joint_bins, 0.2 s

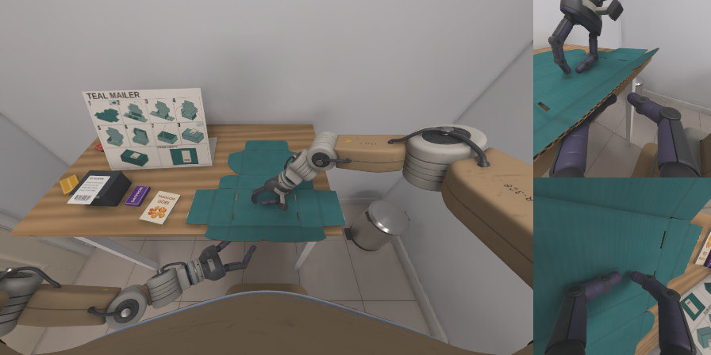R joints 78 8 -108 72 -39 8 65, 415 21 879, 0 53 -85, 0 85 53, 12, tips 0 -9 141, 0 19 146. L joints 24 44 -103 105 35 4 120, 269 54 873, 51 -83 -23, -85 -52 1, 15, tips 0 16 146, 0 -16 147. Torso joints 572. Base. Head 0 52. Camera 90 1 1435, 62 0 -79, 0 -100 0

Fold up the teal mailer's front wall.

128 128 128 128 128 128 128 70 128 124 129 128 128 128 156 139 133 166 92 71 142 29 128 128 128 128 128 128 128 128 128 128 128 128
